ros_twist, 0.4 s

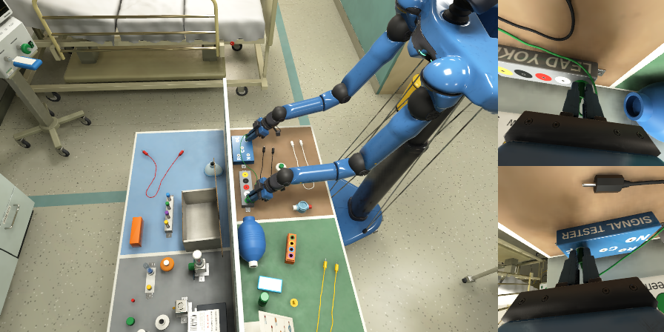R 667 -32 58, 63 12 -77, -17 99 1, 13. L 631 328 57, 63 12 -77, -18 98 1, 13. Base. Camera 635 1004 1338, 1 -56 -83, -100 -8 4

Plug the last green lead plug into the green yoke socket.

right_twist: {linear: {x: 0.000, y: -0.001, z: 0.000}, angular: {x: 0.01, y: 0.00, z: 0.00}}
right_gripper: {position: 0.000}
left_twist: {linear: {x: 0.001, y: 0.000, z: 0.007}, angular: {x: 0.00, y: 0.00, z: 0.00}}
left_gripper: {position: 0.000}
cmd_vel: {linear: {x: 0.000, y: 0.000}, angular: {z: 0.000}}
